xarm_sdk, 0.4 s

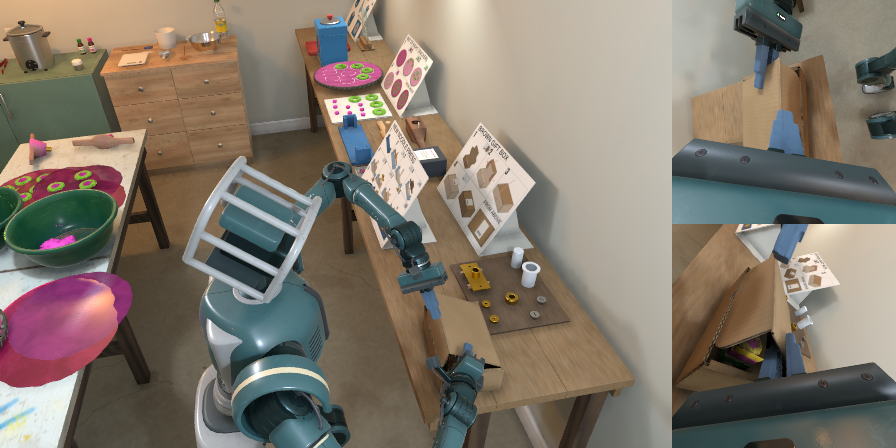R 494 -23 118, 43 88 -21, 45 0 89, 7. L 440 59 174, 23 -54 -81, -83 32 -45, 0. Base. Camera 103 -817 1156, 9 79 -60, 99 -16 -6
right.set_servo_cartesian([493.7, -23.5, 118.3, 103.5, -23.5, 148.6])
right.set_gripper_position(57)
left.set_servo_cartesian([440.4, 58.8, 173.9, -150.9, -21.9, -123.1])
left.set_gripper_position(0)
base.move(0.0, 0.0, 0.0)

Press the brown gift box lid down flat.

right.set_servo_cartesian([493.3, -24.0, 113.9, 104.2, -23.8, 148.5])
right.set_gripper_position(49)
left.set_servo_cartesian([483.0, 56.5, 160.2, -151.9, -22.1, -123.9])
